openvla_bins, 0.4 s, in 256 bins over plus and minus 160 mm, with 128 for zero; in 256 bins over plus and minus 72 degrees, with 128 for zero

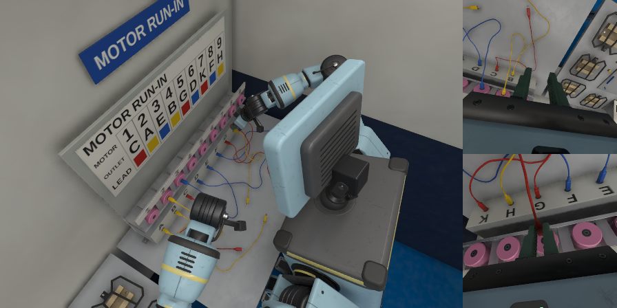R 14 -131 1190, -43 29 86, -49 73 -49, 12. L -70 243 763, -9 54 84, -35 77 -53, 30. Base. Camera 1910, -1 -57 -83

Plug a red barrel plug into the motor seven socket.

121 125 128 128 127 128 0 128 128 128 128 128 128 69 128 128 128
